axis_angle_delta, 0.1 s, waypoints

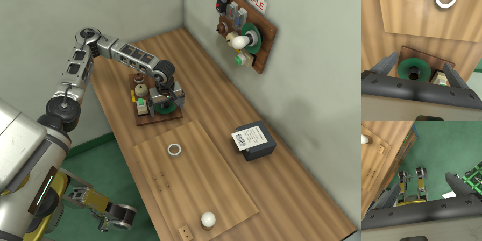R 352 -196 331, 0 0 -100, 0 -100 0, 110. L 297 459 92, 0 0 -100, -84 -54 0, 110. Base. Camera 499 -152 933, -13 55 -82, 98 22 -1

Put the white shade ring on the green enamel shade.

right position: 0.0 0.0 0.0
left position: 1.3 -2.7 -0.3; rotation: -0.15 0.03 -0.99 1.2; gripper: 7.0
base: 0.1 0.0 0.0
